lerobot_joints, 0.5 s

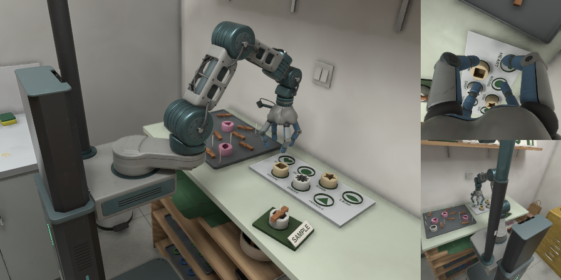R joints 40 -40 26 100 0 53 25, 589 -104 116, 0 0 -100, 91 -42 0, 70, tips 0 -45 158, 45 0 158, 0 45 158, -45 0 157. Torso joints 590. Base. Camera -273 -868 713, 51 72 -47, 82 -57 3
{"j1.pos": 39.9, "j2.pos": -40.4, "j3.pos": 26.4, "j4.pos": 100.1, "j5.pos": 0.4, "j6.pos": 53.3, "j7.pos": 24.9, "grip.pos": 44, "thumb_x.pos": 0.0, "thumb_y.pos": -44.7, "thumb_z.pos": 157.7, "index_x.pos": 44.9, "index_y.pos": 0.0, "index_z.pos": 157.6, "middle_x.pos": 0.0, "middle_y.pos": 44.8, "middle_z.pos": 157.8, "ring_x.pos": -44.9, "ring_y.pos": 0.0, "ring_z.pos": 157.3, "t1.pos": 589.6, "forward.pos": 0.0, "left.pos": 0.0, "turn_left.pos": 0.0}

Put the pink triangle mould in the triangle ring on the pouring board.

{"j1.pos": 30.4, "j2.pos": -44.9, "j3.pos": 28.8, "j4.pos": 96.6, "j5.pos": 0.0, "j6.pos": 54.4, "j7.pos": 45.4, "grip.pos": 44, "thumb_x.pos": 0.0, "thumb_y.pos": -44.7, "thumb_z.pos": 157.7, "index_x.pos": 45.0, "index_y.pos": 0.0, "index_z.pos": 157.5, "middle_x.pos": 0.0, "middle_y.pos": 44.9, "middle_z.pos": 157.7, "ring_x.pos": -44.7, "ring_y.pos": 0.0, "ring_z.pos": 158.1, "t1.pos": 589.9, "forward.pos": 0.2, "left.pos": 0.0, "turn_left.pos": 0.0}
